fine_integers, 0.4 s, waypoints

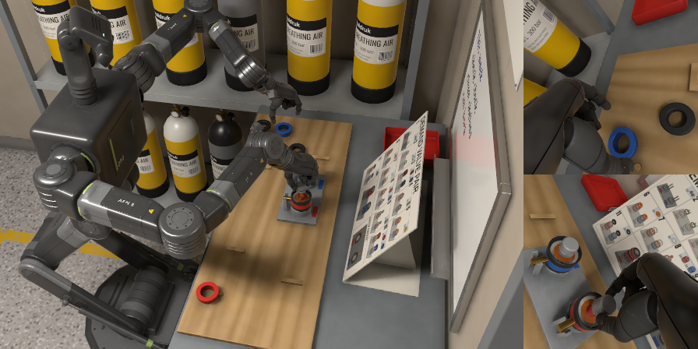R 546 69 950, 0 0 -100, 81 59 0, 12, tips 15 27 124, 15 65 126, 6 43 69, -9 41 61, -22 40 55. L 440 380 928, 0 -1 -100, -77 -64 0, 49, tips 15 -3 124, 15 -90 126, 7 -44 74, -10 -41 66, -21 -39 60. Base. Camera 735 -979 2049, -19 68 -70, 97 23 -5
54566,6884,94963,14269,27959,-5,1193,1487,2735,12448,1504,6511,12579,604,4345,6870,-949,4101,6099,-2162,4031,5517,44037,37981,92755,28383,-13351,28,4922,1508,-266,12441,1506,-9020,12564,662,-4355,7395,-968,-4058,6610,-2113,-3891,5966,0,0,0

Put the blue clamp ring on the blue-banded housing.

54568,6883,94964,14265,27961,-2,0,1520,3292,12338,1555,6060,12507,593,4334,6888,-956,4073,6120,-2143,4031,5515,42565,40731,88672,30131,-8988,-67,4925,1518,-319,12432,1508,-9039,12562,663,-4356,7406,-971,-4067,6536,-2089,-3883,5966,-4,-3,-1
